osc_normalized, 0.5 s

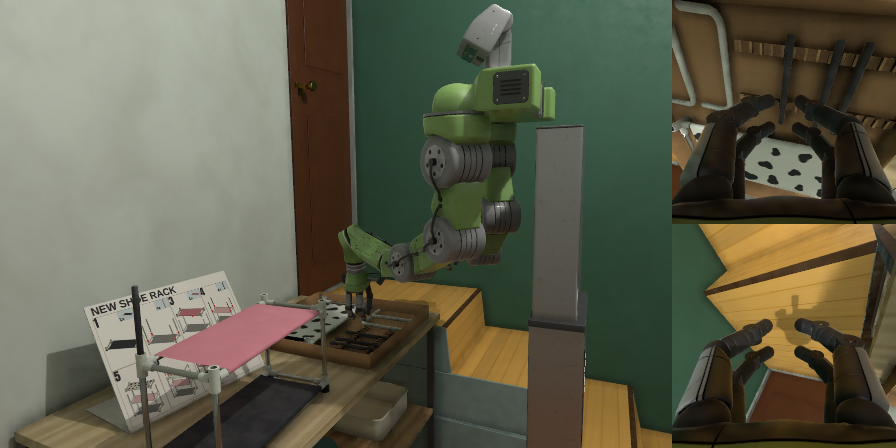R 313 -628 944, 24 -44 -86, 33 87 -36, 24, tips 18 -20 146, 18 20 146, -18 20 146, -18 -21 147. L 465 -126 875, 2 -20 -98, -5 98 -20, 20, tips 19 18 146, 18 -18 147, -18 -18 147, -18 18 147. Base. Camera -182 1253 1373, 46 -88 -14, -89 -46 -3

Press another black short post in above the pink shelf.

[0.000, 0.000, 0.000, 0.000, 0.000, 0.000, 0.62, 0.000, 0.000, 0.000, 0.000, 0.000, 0.000, 0.000, 0.000, 0.000, 0.000, 0.000, 0.000, -0.086, -0.031, -0.173, 0.074, 0.011, -0.090, 0.68, 0.000, 0.000, 0.000, 0.000, 0.000, 0.000, 0.000, 0.000, 0.000, 0.000, 0.000, 0.000, 0.000, 0.000, 0.000]
